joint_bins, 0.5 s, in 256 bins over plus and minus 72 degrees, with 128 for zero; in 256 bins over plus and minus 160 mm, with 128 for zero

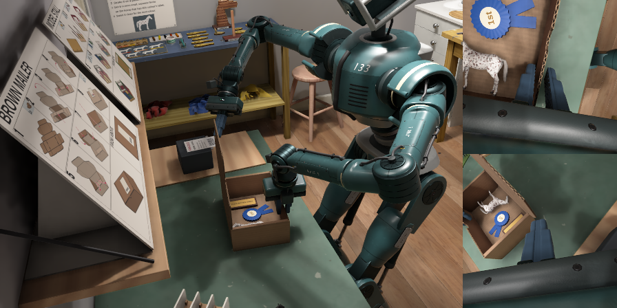R joints 106 72 -117 123 82 -28 14, 472 -189 189, 53 56 -64, 68 -73 -8, 0. L joints 81 42 -99 111 87 -67 -37, 394 104 60, -6 -24 -97, -97 25 0, 15. Torso joints 370. Base. Camera 850 1035 884, -28 -81 -52, -93 37 -9

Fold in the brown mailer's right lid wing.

116 117 135 113 152 144 90 0 128 128 128 128 128 128 128 0 127 128 128 128
